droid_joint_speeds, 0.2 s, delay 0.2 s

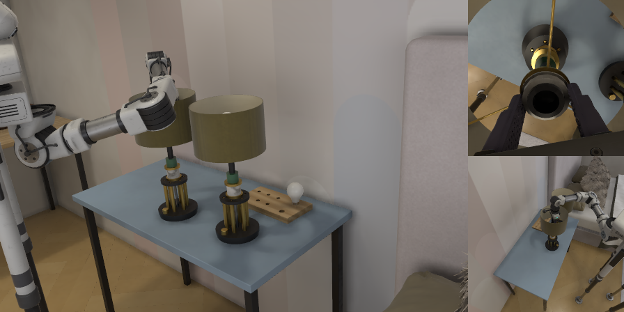R joints 36 102 -74 109 106 -101 -165, 662 154 349, 1 0 -100, 87 -49 1, 48. Torso joints 671. Base. Camera 219 -1377 802, 39 85 -35, 89 -44 -8

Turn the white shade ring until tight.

[0.04, 0.22, -0.16, -0.02, 0.15, 0.22, 1.97, 0.61, 0.001, 0.000, 0.000, 0.00]
